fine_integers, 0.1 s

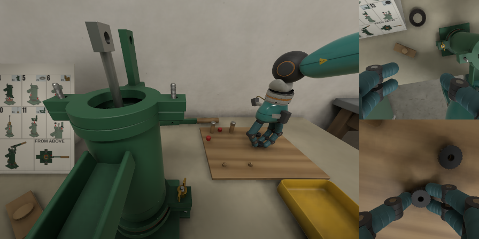R 533 -267 28, 1 0 -100, 25 -97 0, 15, tips 0 -17 144, 12 16 146, -12 16 146. L 369 239 383, 0 0 -100, -24 -97 0, 52, tips 0 35 145, 12 -33 146, -12 -35 146. Base. Head 0 30. Camera 199 0 309, 87 0 -50, 0 -100 0
53257,-26734,2770,-31135,-3948,-109,1545,0,-1665,14428,1151,1591,14593,-1151,1587,14579,36947,23857,38287,-31142,3743,-4,5218,0,3525,14524,1151,-3350,14648,-1152,-3457,14614,0,0,0,-15,5247

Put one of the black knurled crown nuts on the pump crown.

53259,-26727,2776,-31134,-3949,-110,63,0,-633,14065,1152,619,14308,-1152,730,14306,36947,23857,38291,-31142,3743,-6,5195,0,3496,14520,1152,-3409,14626,-1151,-3420,14610,1,3,0,-13,5247
